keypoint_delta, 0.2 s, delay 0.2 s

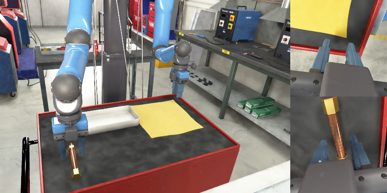R -191 486 554, 0 100 0, -93 0 -37, 44. L 194 481 1023, 1 100 -3, -37 3 93, 33. Base. Camera 1485, 3 45 89, 100 -7 0

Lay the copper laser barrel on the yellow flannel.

R503521499498500499498499498 L500500500 B500500500
